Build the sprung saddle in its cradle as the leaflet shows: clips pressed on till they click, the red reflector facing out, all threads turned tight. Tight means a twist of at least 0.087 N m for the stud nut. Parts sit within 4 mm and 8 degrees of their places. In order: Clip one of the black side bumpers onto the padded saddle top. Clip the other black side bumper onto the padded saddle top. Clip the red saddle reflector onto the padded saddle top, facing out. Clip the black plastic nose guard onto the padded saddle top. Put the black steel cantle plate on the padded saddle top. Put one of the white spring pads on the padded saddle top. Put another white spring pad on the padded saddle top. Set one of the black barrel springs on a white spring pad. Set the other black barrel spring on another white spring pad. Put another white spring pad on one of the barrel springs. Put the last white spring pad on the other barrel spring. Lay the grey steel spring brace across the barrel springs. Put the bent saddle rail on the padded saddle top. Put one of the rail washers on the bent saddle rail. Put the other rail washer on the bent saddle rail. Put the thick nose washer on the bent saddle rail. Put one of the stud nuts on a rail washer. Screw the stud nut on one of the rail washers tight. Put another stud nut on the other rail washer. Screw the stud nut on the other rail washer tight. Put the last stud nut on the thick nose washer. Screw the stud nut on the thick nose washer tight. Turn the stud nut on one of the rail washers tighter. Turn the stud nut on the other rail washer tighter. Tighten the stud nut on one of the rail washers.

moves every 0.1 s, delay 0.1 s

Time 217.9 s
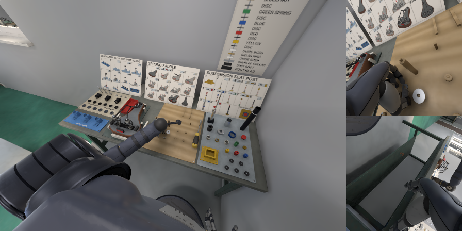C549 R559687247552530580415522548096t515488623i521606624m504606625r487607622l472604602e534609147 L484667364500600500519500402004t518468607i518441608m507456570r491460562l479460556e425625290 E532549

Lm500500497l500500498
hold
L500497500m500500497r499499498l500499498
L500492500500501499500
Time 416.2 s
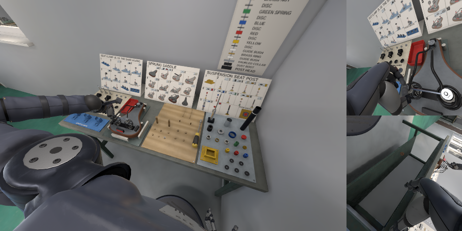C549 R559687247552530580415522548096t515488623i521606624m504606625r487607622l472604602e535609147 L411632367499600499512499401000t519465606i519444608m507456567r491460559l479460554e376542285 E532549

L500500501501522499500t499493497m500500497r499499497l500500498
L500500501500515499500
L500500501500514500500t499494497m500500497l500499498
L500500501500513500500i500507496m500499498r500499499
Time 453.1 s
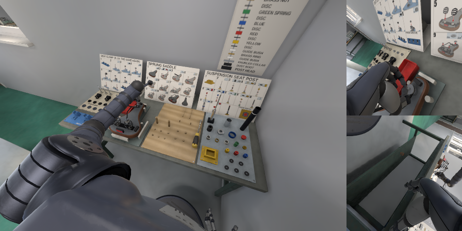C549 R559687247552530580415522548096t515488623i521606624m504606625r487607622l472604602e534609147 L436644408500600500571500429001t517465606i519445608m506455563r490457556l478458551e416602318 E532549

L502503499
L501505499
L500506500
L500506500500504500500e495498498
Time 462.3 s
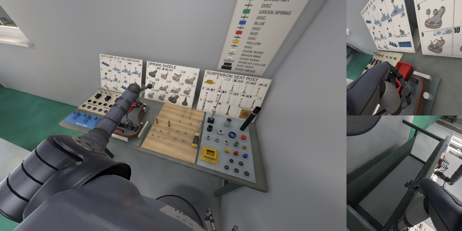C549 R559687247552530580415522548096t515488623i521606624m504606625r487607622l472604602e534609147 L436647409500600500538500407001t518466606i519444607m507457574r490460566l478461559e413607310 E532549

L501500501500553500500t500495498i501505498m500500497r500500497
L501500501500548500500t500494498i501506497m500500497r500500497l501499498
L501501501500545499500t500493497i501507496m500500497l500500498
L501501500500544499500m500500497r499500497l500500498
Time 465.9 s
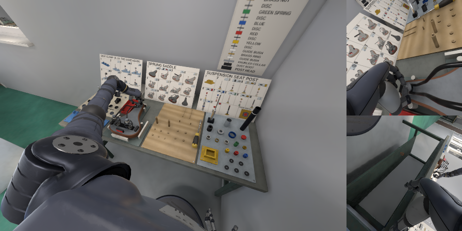C549 R559687247552530580415522548096t515488623i521606624m504606625r487607622l472604602e534609147 L437647409500600501403500475001t518466606i519444608m507455563r490457556l478459551e419590329 E532549

L501500500500498500500t500499499i500501499
L500501500500484500500t500501500i500499500
L499500500500467500500t500503500i500497500
L499499499499458500500
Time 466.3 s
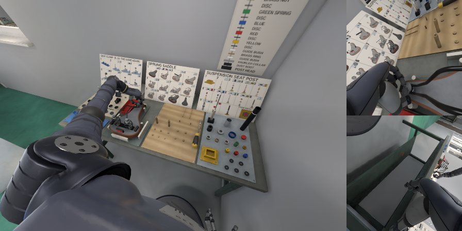C549 R559687247552530580415522548096t515488623i521606624m504606625r487607622l472604602e534609147 L437647409500600501409500459002t518466606i519444608m507455563r490457556l478459551e412594322 E532549

L500499499500455499500t500501500e481520466
L500499499501453499500t500499500i499497500m500501505r500502504l500501504e500533469
L499500499500452499500m500502507l500501503e509532476
L498500499500451500500t499499500m500501508r500502507l501502506
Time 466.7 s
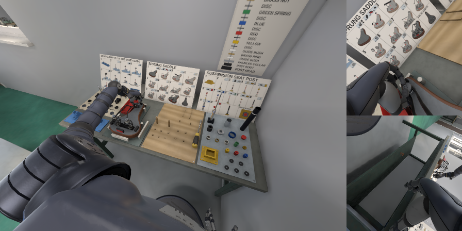C549 R559687247552530580415522547096t515488623i521606624m504606625r487607622l472604602e534609147 L437647409501600500454501411005t518468606i519440608m507456565r490458558l478459553e410605310 E532549

L498500499500450501500m500500506l501500503
L499501499500446500500m500500505l500500503
L500501499500443500500t500495500i500505500r500501504l500501503
L501502499499444501500
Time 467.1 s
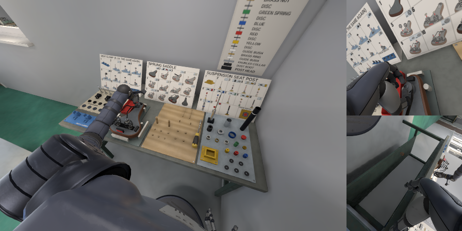C549 R559687247552530580415522548096t515488623i521606624m504606625r487607622l472604602e535609147 L436647409501600501518500402004t517467606i518439608m507456572r490459563l478460557e416611308 E532549

L501501499499457501500i500505500l501501502
L501500500499478501500t500502500i500505500
L500501500499505501500t501501499i501502499
L500502501499532501500t501497497i501504497m500500499r500499498l500499499
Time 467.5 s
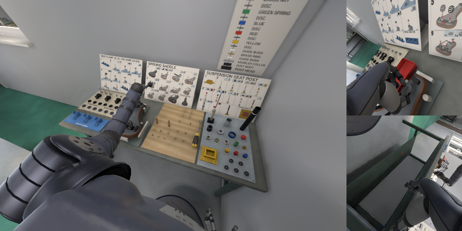C549 R559688247552530580415522548096t515488623i521606624m504606625r487607622l472604602e534609147 L436647408501600501570501428000t517466607i518444609m507457574r490460566l479461559e429615313 E532549

L500502500499550500500t501493496i501506496m500500497r500500497l500500497
L501501500500557500500i501506496l501500497
L501501501500556500500t500493497i501508496m500500497r500500497l501499497
L502501501500552500500m500500497r500500497l501499497
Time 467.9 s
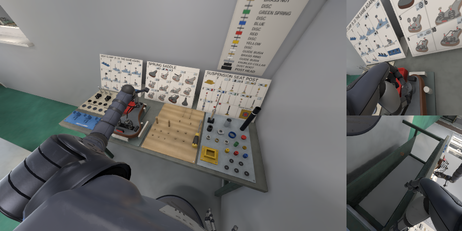C549 R559687247552530580415522548096t515488623i521606624m504606625r487607622l472604602e534609147 L436647409500600500516500401000t518465606i519444608m507457572r490460564l479461557e416611308 E532549

L502501500500549500500m500500497
L502501500500548500500m500500497r500500497l500500498
L502501499500547500500m500500497l500500498
L502501499500546499500
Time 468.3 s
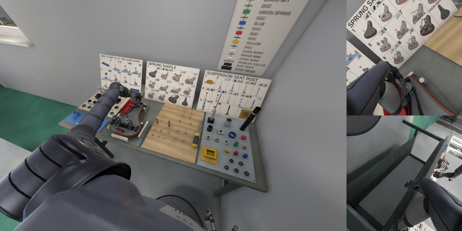C549 R559687247552530580415522547096t515488623i521606624m504606625r487607622l472604602e534609147 L437647409499600500438500422000t517465606i519444608m507456568r491460560l479460554e410600315 E532549

L502501499500546500500m500500497r499499497l500499498
L502501499500541500500t500495498i501506497m500500498r500500499
L501501499500526500500t500499499i500502499m500500501l500500501
L500501499500506500500t500501500i500499500r500500502
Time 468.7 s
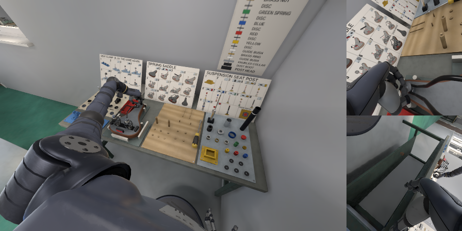C549 R559687247552530580415522548096t515488623i521606624m504606625r487607622l472604602e534609147 L437647409500600501404500471000t517465606i519445608m507456565r490460558l479459552e420591329 E532549

L499501499500483500500t500502500i499497500
L498500500500465500500t500503501i499496500r500500501
L500499499500456500500e480530462
L500497500500451499500t501500500i500499500e500540464
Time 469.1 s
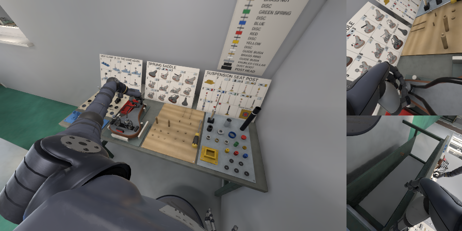C549 R559687247552530580415522548096t515488623i521606624m504606625r487607622l472604602e535609147 L437647409500600500417500444003t517467606i518441608m507456567r490460559l479460553e413599318 E532549

L499498500501448500500i500498500m500500502r500500502l500500501e511539469
L498499500501448500500m500500504r500500503l500501503
L498499500501448500500m499500506r500500504l500501504
L498500499500445500500r500500504l500501504
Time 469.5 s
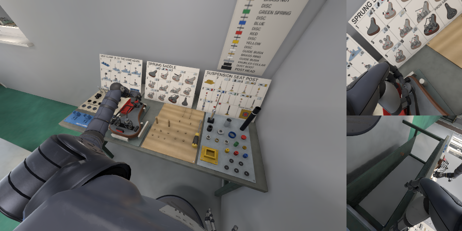C549 R559687247552530580415522547096t515488623i521606624m504606625r487607622l472604602e534609147 L436647409501600500478500403004t518467606i518439608m507457569r491460562l479461555e418613307 E532549

L499500499500443501500t500496501i501505500m499500504r499500504l500500504
L501500499500444501500t500495501m500500502
L501500499500449501500t500496500i501506499
L501500500500467501500t500502499i500506499
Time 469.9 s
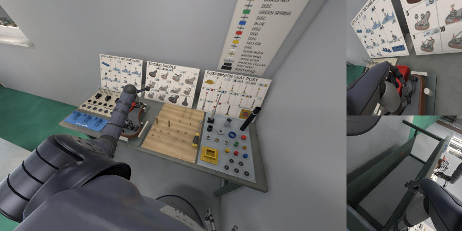C549 R559687247552530580415522548096t515488623i521606624m504606625r487607622l472604602e534609147 L436647408501600501555500417000t517464607i519443608m506457574r490460566l478461560e434618311 E532549

L500501501499490501500
L500501501499520501500t501500498i500502498r500500499l501500499
L501501501499543501500t501495498i501504497m500500497r500500497l501500497
L501500501500555501500t501492497i501506496
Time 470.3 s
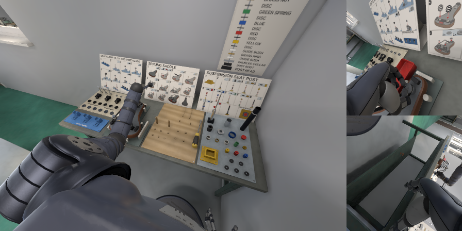C549 R559687247552530580415522547096t515488623i521606624m504606625r487607622l472604602e534609147 L436647408500600500554500416000t518466606i519445608m506457574r490460566l479461560e430618309 E532549

L501500501500558500500m500500497r500500497
L501501501500556500500t500493497i501508496m500500497r500500497l501500497
L502501500500554500500i502508496m500500497
L502501500500553499500m500500497r500500497e487477517
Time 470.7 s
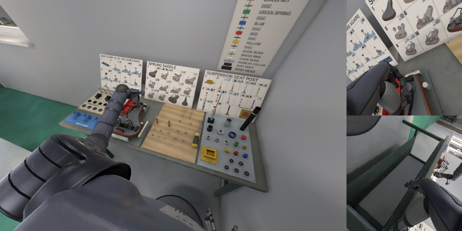C549 R559687247552530580415522547096t515488623i521606624m504606625r487607622l472604602e534609147 L436647409499600500476500403000t518465606i519445608m506457570r490460562l479461556e415609309 E532549

L502501500500553499500t501493496m500500497r500499497l500500498
L502501499501551499500
L502501499501548500500m500500497r500499497l500499498
L502501499500542500500
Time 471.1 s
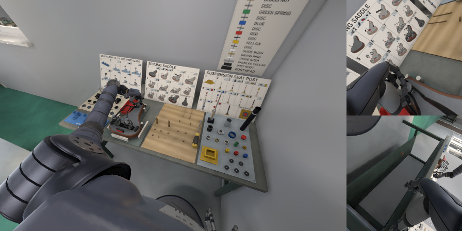C549 R559687247552530580415522547096t515488623i521606624m504606625r487607622l472604602e534609147 L437647409500600501416500446000t517465606i520445608m506457567r490459559l479461554e418598322 E532549

L501500499500525500500
L501500499500509500500m500499498r500499499l500499499
hold
hold
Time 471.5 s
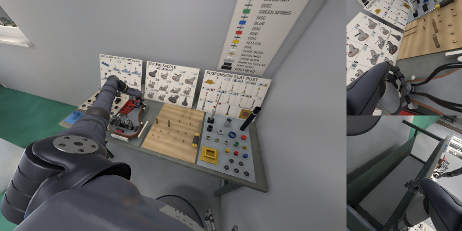C549 R559687247552530580415522548096t515488623i521606624m504606625r487607622l472604602e534609147 L437647409500600501403500475000t517465606i520445608m506456564r490459557l478459552e422593329 E532549

Lt502492496m500499499r500499499l500499499
hold
hold
hold
hold
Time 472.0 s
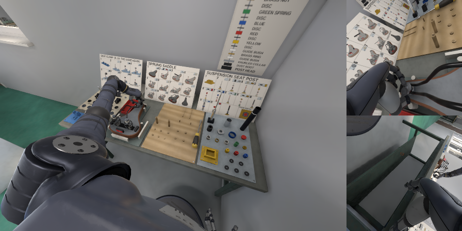C549 R559687247552530580415522548096t515488623i521606624m504606625r487607622l472604602e534609147 L437647409500600501403500475000t517465606i520445608m506455563r490458556l478458551e422593329 E532549

hold
hold
hold
hold
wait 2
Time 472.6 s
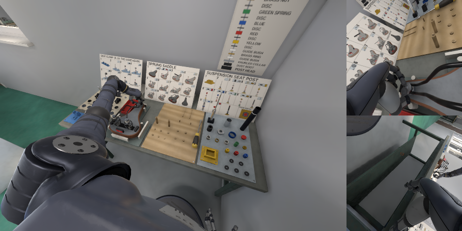C549 R559687247552530580415522548096t515488623i521606624m504606625r487607622l472604602e534609147 L437647409500600501403500475000t517465606i520445608m506455563r490458556l478458551e422593329 E532549

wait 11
L500500499500500500500t502495498i500504498
L500500498500498500500t500499500i500501500
L499501499500483500500t500502500i500499500
L499500499500467500500t500503501i500497500
L499499499500457500500t500504501e481532461
L499498500500451500500t500502500i500498500e499537463
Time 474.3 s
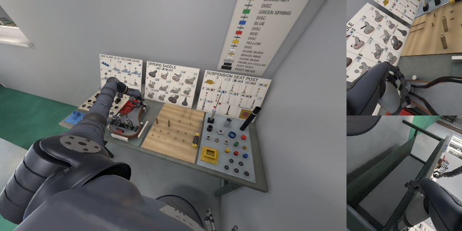C549 R559687247552530580415522548096t515488623i521606624m504606625r487607622l472604602e534609147 L437647409500600500416500446003t517467607i520443608m506455563r490458556l478458551e416602318 E532549

L499499500501448500500t500499500i499497500m500501503r500501502l500501501e509536468
L499499500501446500500m500501506r500503503l500500503
L499499500501445500500t501498500r500502506l500501504
L498499500501444500500i499499500m500500506r500501504l501503504e533522493
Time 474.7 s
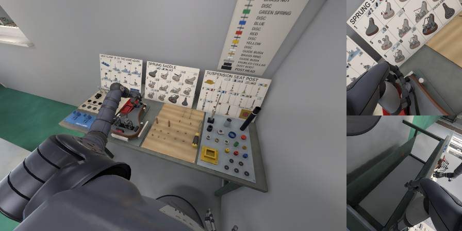C549 R559687247552530580415522547096t515488623i521606624m504606625r487607622l472604602e534609147 L436647408500600500477500403004t517467607i519440608m506456567r490460558l478459553e421615308 E532549

L499499499500443500500t501496500i500504500m500501507r500500507l501502506
L500500499500443500500t500495500i500505500
L501500500500448501500i500505500m500500503
L501499500500467502500t500502500i500505500
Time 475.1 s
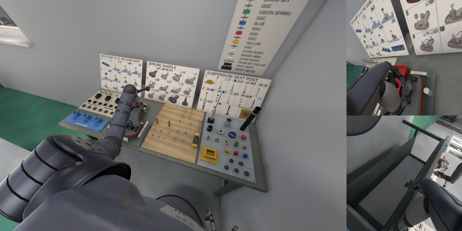C549 R559687247552530580415522548096t515488623i521606624m504606625r487607622l472604602e534609147 L436647408502600501556500417000t517465607i519443608m506457574r490460566l479461559e439620311 E532549

L500500501500491501500t501500498i500502498
L500501501499520501500t501498497i501504497m500500498r500499498l500500498
L500501501499543501500m500500497r500500497
L500500501500555500500t501495498i501505498m500500497l501500497
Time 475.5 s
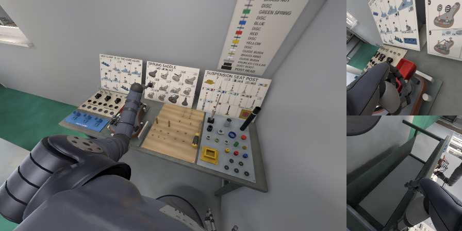C549 R559687247552530580415522548096t515488623i521606624m504606625r487607622l472604602e534609147 L436647408500600500561500421000t518465606i519444608m506456574r490460566l479461559e439620311 E532549

L501500501501558500500m500500497r500500497
L501500501501557500500t500494498i501506498m500500497r500500497l501499498
L502500501500555500500i501507497m500500497r500500497l500500498
L502501500500554500500t500493497m500500497r500500497l500500498
